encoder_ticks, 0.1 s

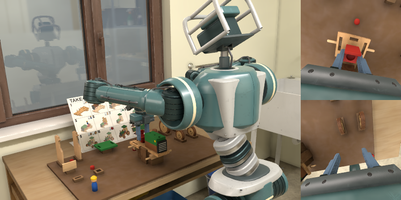R joints 99 49 -99 121 93 -84 72, 379 -170 164, 0 0 -100, 1 -100 0, 62. L joints 97 34 -108 108 91 -75 73, 423 114 112, 0 0 -100, 1 -100 0, 35. Torso joints 353. Base. Camera -710 852 640, 79 -55 -25, -58 -81 -4
3173,2602,917,3430,3112,1088,2865,62,3152,2432,825,3273,3087,1191,2881,35,353,0,0,2048

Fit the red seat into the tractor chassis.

3175,2602,918,3430,3115,1087,2865,62,3161,2428,808,3272,3090,1205,2882,24,351,0,0,2048
